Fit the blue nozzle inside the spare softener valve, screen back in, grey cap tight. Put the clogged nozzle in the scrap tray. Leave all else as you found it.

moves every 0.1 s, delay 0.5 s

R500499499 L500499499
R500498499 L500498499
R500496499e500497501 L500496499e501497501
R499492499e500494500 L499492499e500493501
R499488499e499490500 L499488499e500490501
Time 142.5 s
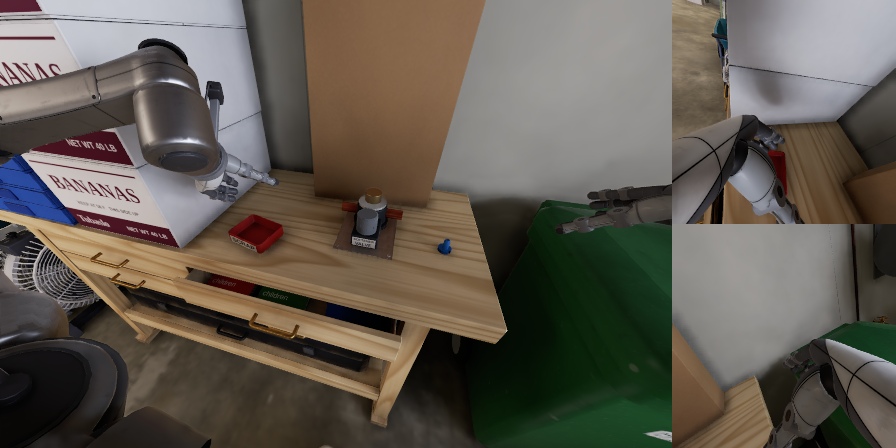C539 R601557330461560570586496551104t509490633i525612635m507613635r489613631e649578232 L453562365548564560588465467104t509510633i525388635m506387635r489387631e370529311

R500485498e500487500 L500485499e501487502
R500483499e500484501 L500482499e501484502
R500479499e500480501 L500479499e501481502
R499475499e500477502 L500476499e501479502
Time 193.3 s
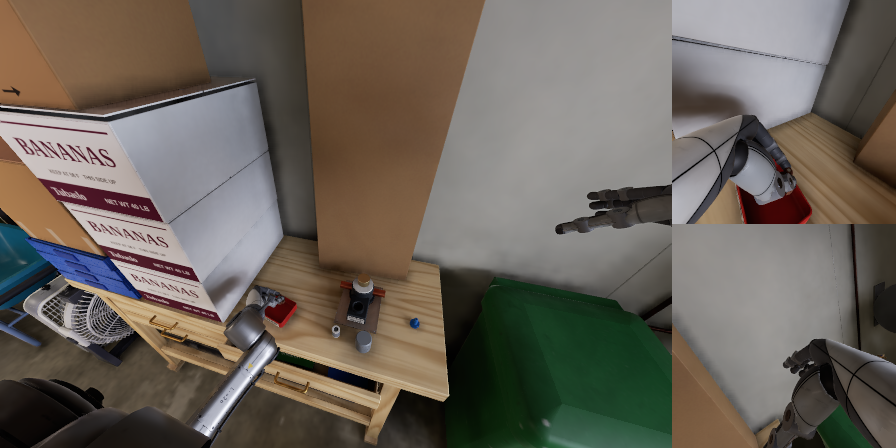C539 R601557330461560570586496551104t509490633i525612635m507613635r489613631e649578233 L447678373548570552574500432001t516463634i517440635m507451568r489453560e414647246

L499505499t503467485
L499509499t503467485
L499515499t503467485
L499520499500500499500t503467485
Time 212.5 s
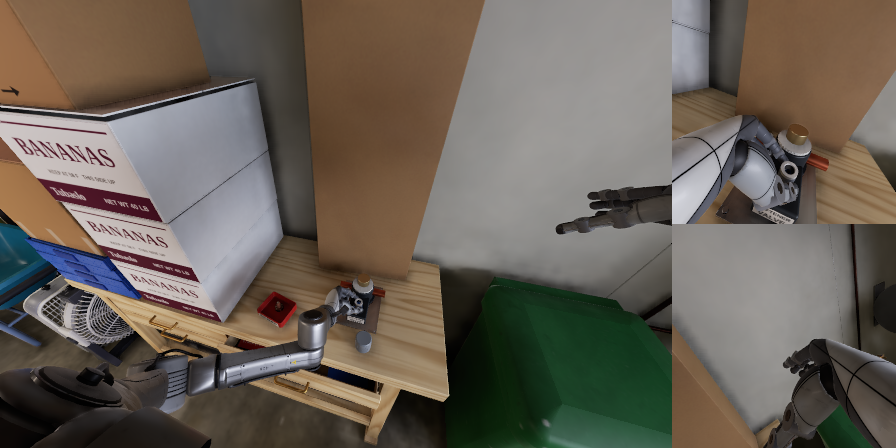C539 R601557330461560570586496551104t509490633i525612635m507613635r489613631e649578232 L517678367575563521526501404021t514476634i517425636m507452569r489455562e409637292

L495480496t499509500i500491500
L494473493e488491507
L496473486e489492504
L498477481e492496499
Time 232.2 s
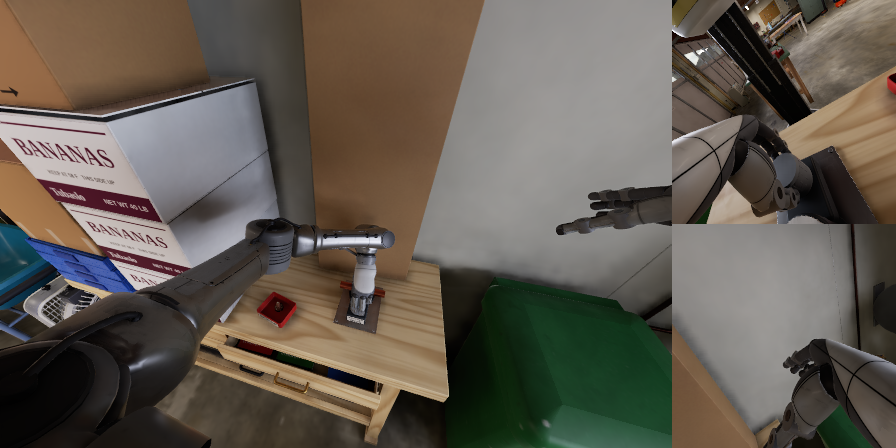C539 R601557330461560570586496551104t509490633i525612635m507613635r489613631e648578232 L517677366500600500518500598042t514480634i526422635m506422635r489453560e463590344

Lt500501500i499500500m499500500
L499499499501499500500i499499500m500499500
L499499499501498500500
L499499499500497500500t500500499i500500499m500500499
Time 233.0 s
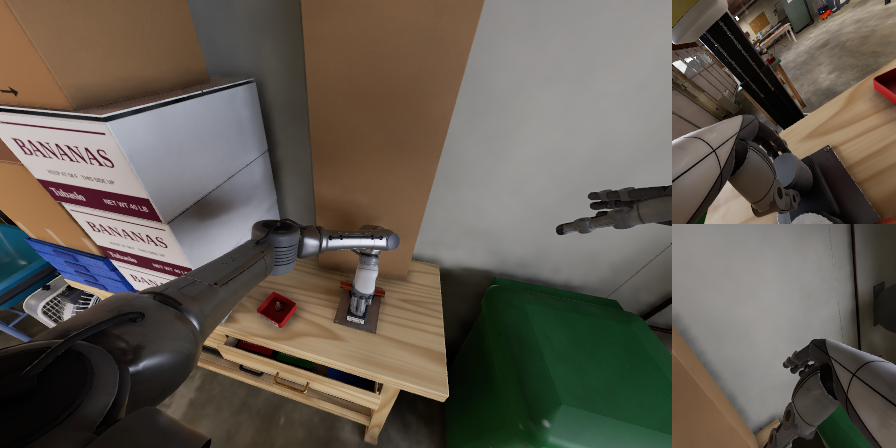C539 R601557330461560570586496551104t509490633i525612635m507613635r489613631e649578232 L518677366499600500518500598046t513482634i526419636m506420636r489453560e464590344

L497499499500456499500t500501500i500497500r500502507
L497499500500448499500r500501506
L497499500500445499500i500501500e443502498
L498498499500445499500
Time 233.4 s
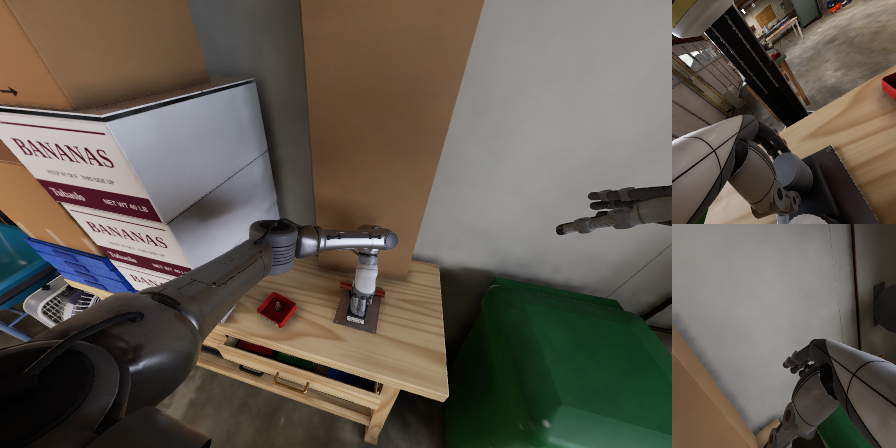C539 R601557330461560570586496551104t509490633i525612635m507613635r489613631e648578232 L518677366499600500507500600053t513485634i526416635m507416635r489454561e460591344

L498499499501446499500r500500501
L498500499501449499500
L499499498500453498500e464511486
L500499497500456498500e469532476
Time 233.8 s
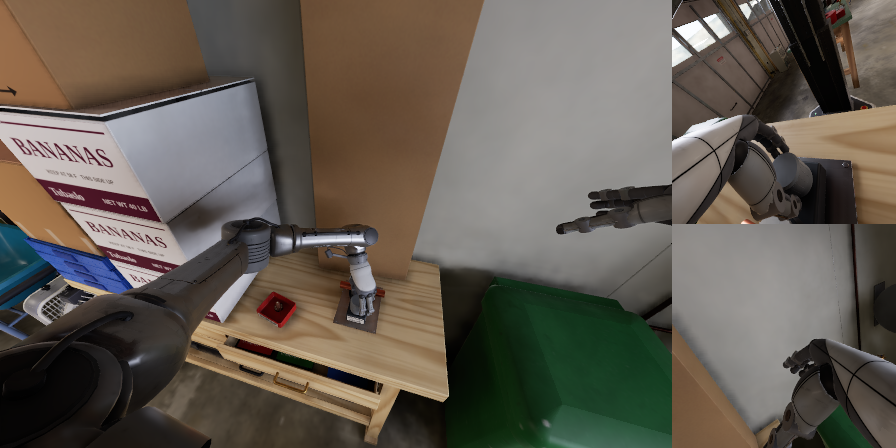C539 R601557330461560570586496551104t509490633i525612635m507613635r489613631e649578232 L518677366499600500445499584061t512488634i526411635m506411635r489456570e439591345

L501499497501455498500
L500499498501452499500
L499499499502448499500
L499500499502445500500
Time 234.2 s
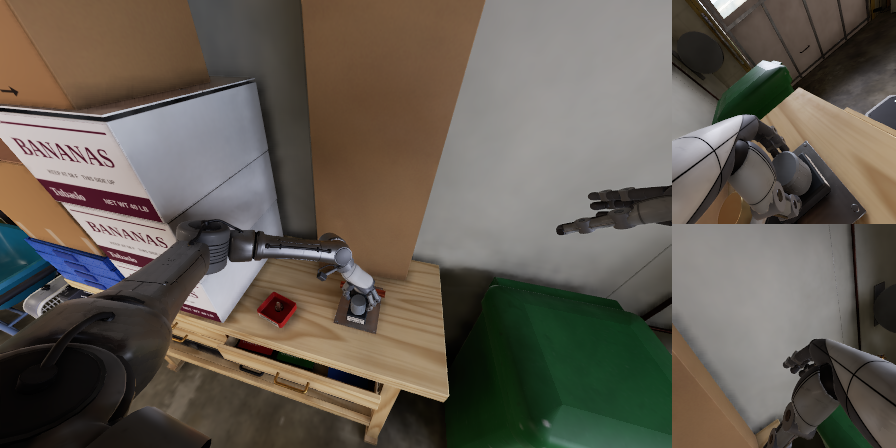C539 R601557330461560570586496551104t509490633i525612635m507613635r489613631e649578232 L517677367498600500402498522060t512487634i526411635m506411635r489456571e420591341

L499500499502444500500
L500500500502444501500
L500500500501445501500e553535470
L499500499501445501500
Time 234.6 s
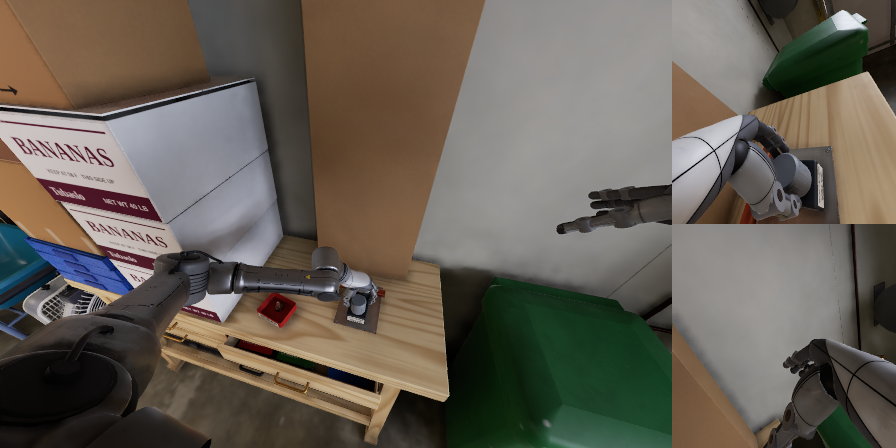C539 R601557330461560570586496551104t509490633i525612635m507613635r489613631e649578232 L518676366499600498411498455060t512487634i526411635m506411635r489456571e414613326

L499500498501445502500e564518480
L499500497501445502500t500499500i500501500m500501500e564508490
L500499498501444502500t501495500i500505500m500504500
L499498499500446502500m500505500e565493495
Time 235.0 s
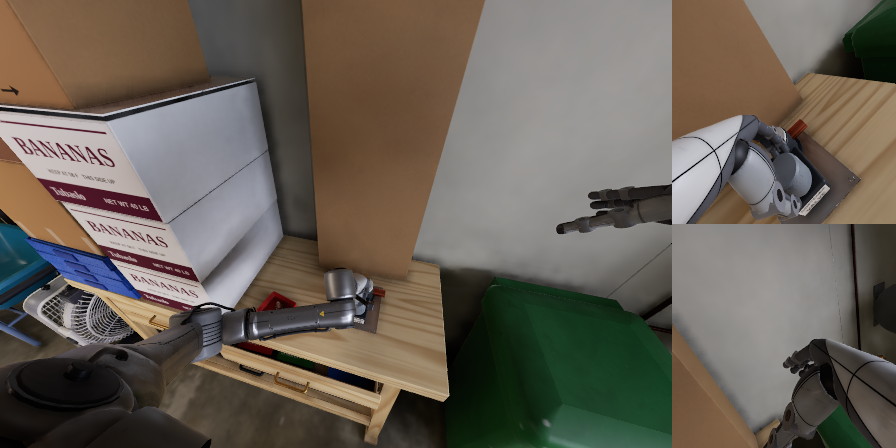C539 R601557330461560570586496551104t509490633i525612635m507613635r489613631e649578232 L518676367501600498471499404060t512487634i526411635m506411635r489456571e430633310

L500499498500463502500t501495500i500505500m500505500
L499499498t501496500i500505500m500505500
L498499498500497501500t501496500i500505500m500505500
Li500499500m501500500
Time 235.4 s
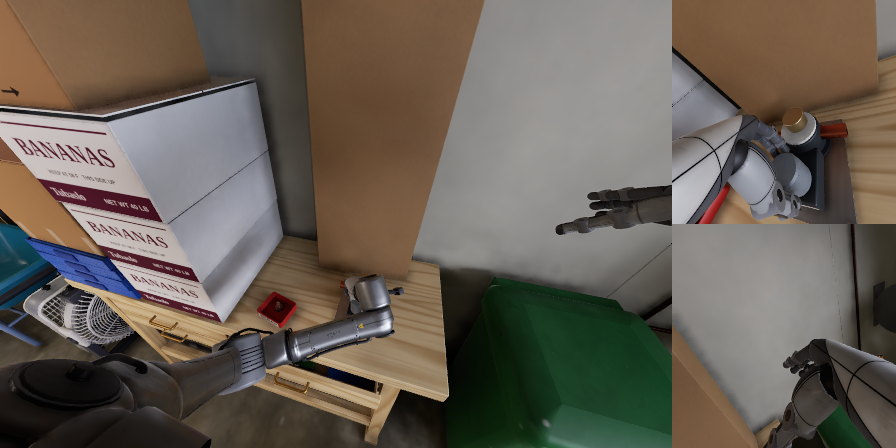C539 R601557330461560570586496551104t509490633i525612635m507613635r489613631e649578232 L518677367502600500550499413059t512487634i526412635m506412635r489456571e455638303

L499499499500501500500t500491499i499504499m500504499r500500499
L499499499500510500500t502477495i499511498m500510497r500500497
L499499499500521500500t503466490i498518496m499517494
L498499500500535500500t503467490i498518496r500500497
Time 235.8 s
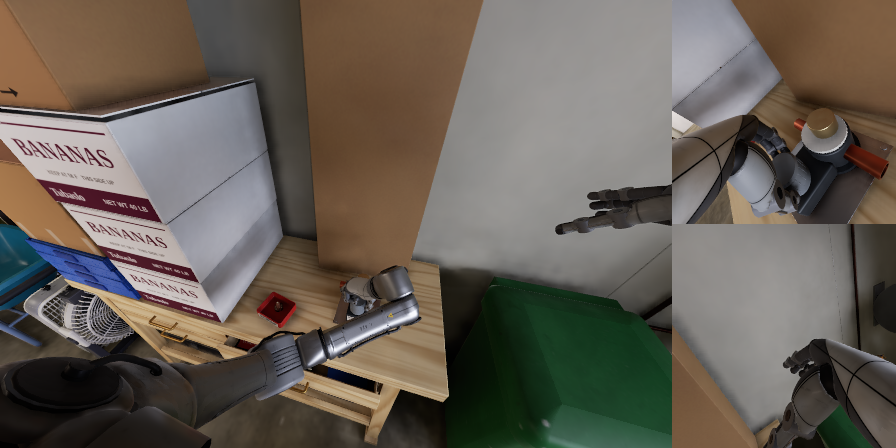C539 R600557330461560570586496551104t509490633i525612635m507613635r489613631e648578232 L517677367501600500582500442047t513481634i526418635m506417635r489456571e465637302

L498498500500548500500t503466490i498520496m500518495r500500497e445500513
L498498500500554499500t503466490r500500497
L499499500500556499500t503465489r500500497e436485520
L499499500500556499500t503465489r500499497
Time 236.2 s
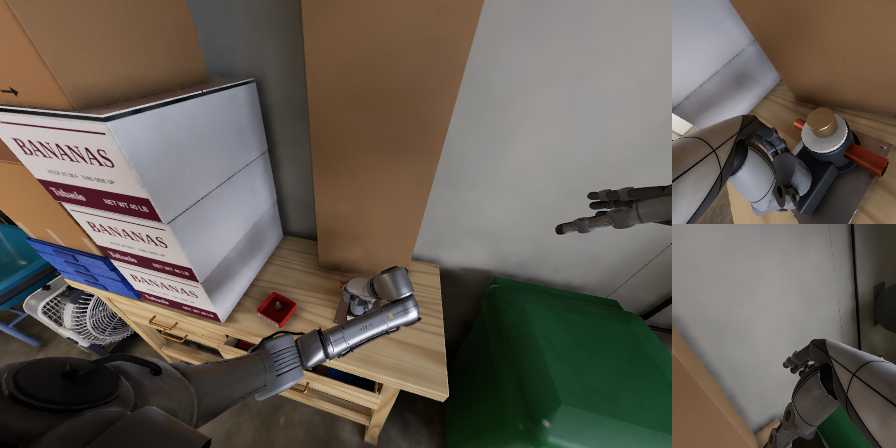C539 R601557330461560570586496551104t509490633i525612635m507613635r489613631e648578232 L517677367500600500576500435044t514479634i526419635m507419635r489456569e461638302

L499499499500556499500t503465489r500499497e444470527
L500499499499556499500t503465489r500499497
L500499499499556499500t503465489r500499498
L500499499499556498500t503465489e473444541
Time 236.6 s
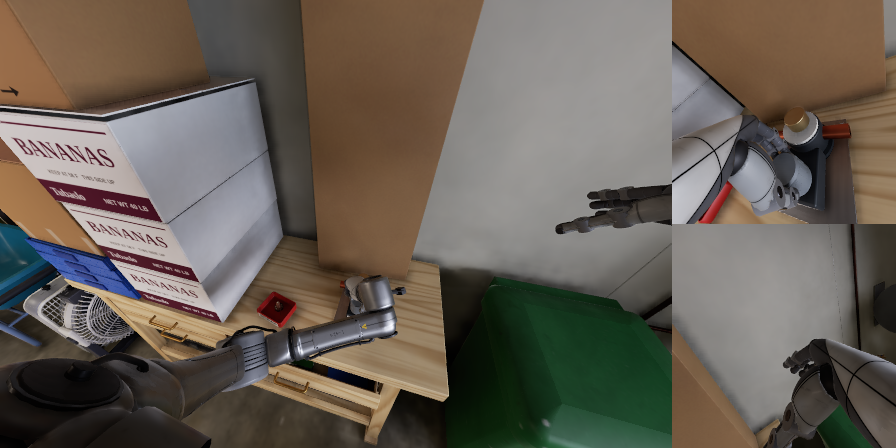C539 R601557330461560570586496551104t509490633i525612635m507613635r489613631e649578232 L518677367500600500516500401043t514479634i526420635m507420635r489456565e437635308

L500499498499556498500t503465489r500498499
L500499498498550499500t503465489i498518496
L500499499498543500500t503465489
L499499500499540500500t503464489e528453532
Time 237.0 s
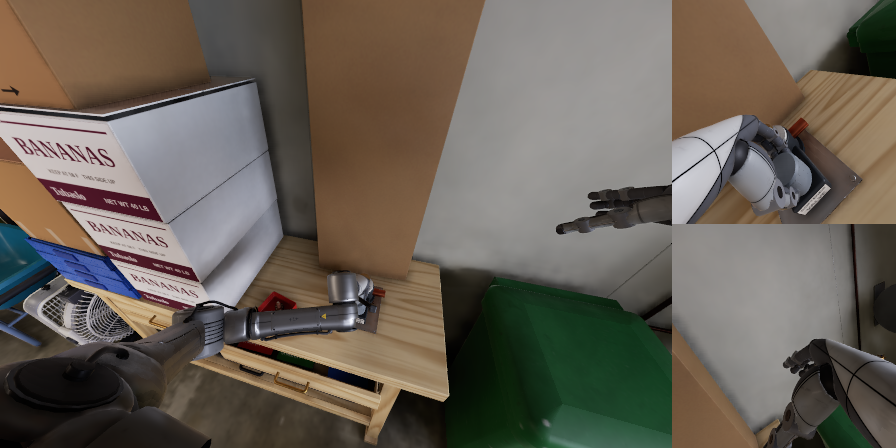C539 R601557330461560570586496551104t509490633i525612635m507613635r489613631e649578232 L518677367498600500438499422043t514479634i526420635m507420635r489455562e417620321

L499499500500540500500t503464489
L500499499499541500500t503465489
L500499499499544500500t503465489
L500499498499549500500t503465489
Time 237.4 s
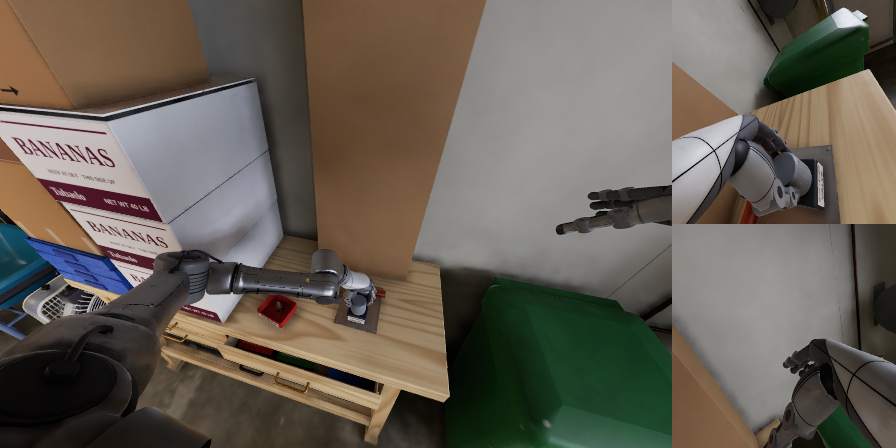C539 R601557330461561570586496551104t509490633i525612635m507613635r489613631e649578232 L518677366499600500401499488043t514479634i526421635m507420635r489453560e417593339

L500499498499554501500t503465489e561506503
L500499498499556501500t503465489
L500498498499548501500t503465489
L500498498500526502500t503465489
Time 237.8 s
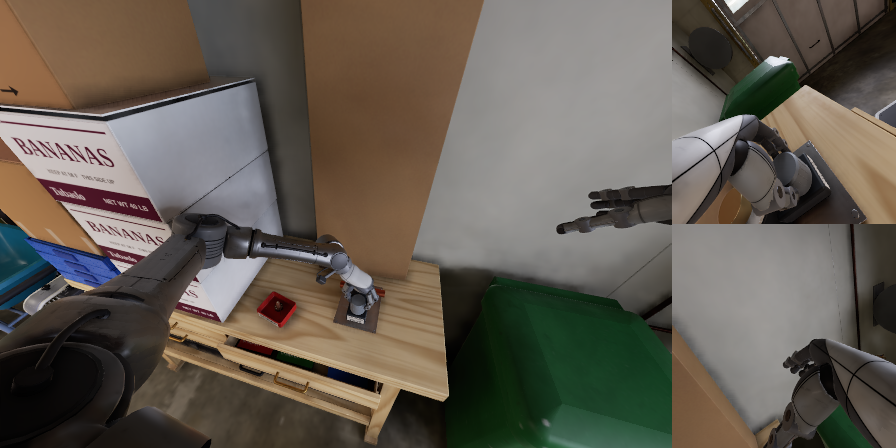C539 R601557330461560570586496551104t509490633i525612635m507613635r489613631e649578232 L517677367500600501411499546042t514479634i527420636m507420635r489453560e429588345

L499498498500508502500t504465489
Lt504465489
Lt504465489
Lt504465489i497518495
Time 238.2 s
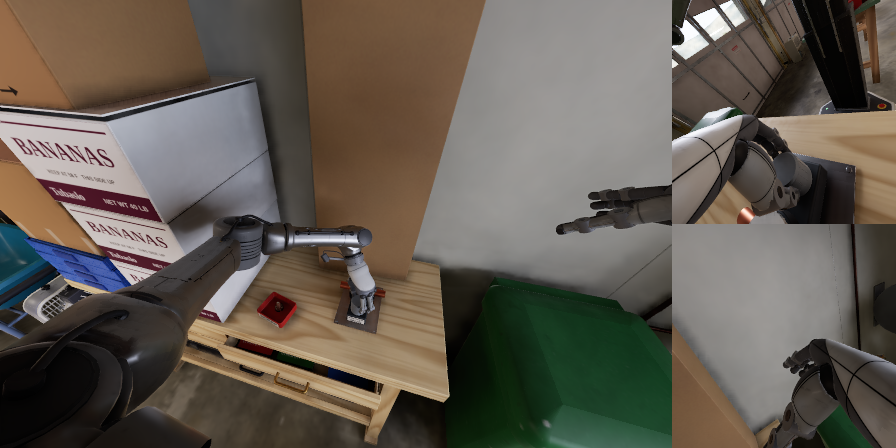C539 R601557330461560570586496551104t509490633i525612635m507613635r489613631e649578232 L518677367501600500468500595042t514479634i527420636m507420635r489453560e452590345

Lt504465489
L499498497t504465489
Lt504465489
Lt504465489
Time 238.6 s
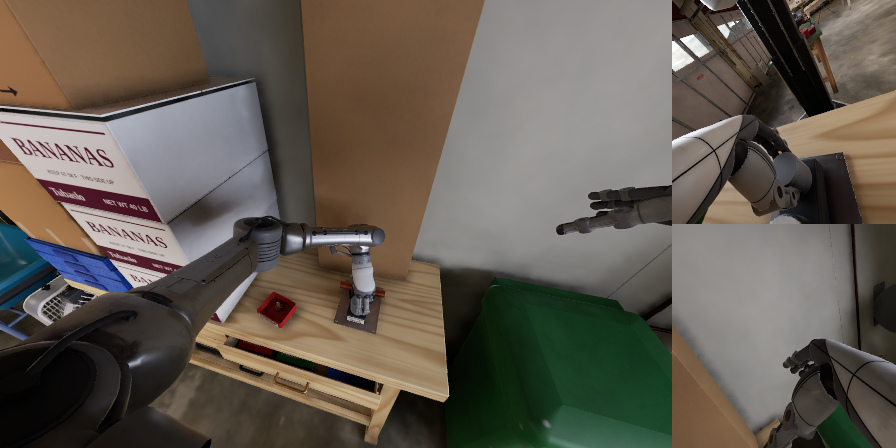C539 R601557330461560570586496551104t509490633i525612635m507613635r489613631e649578232 L518677367500600500482500598042t514479634i527420636m507420635r489453560e454590345

Lt504464489
Lt504464489
L499498497500502500500t504464489
L498498497500517500500t504464489e521499498
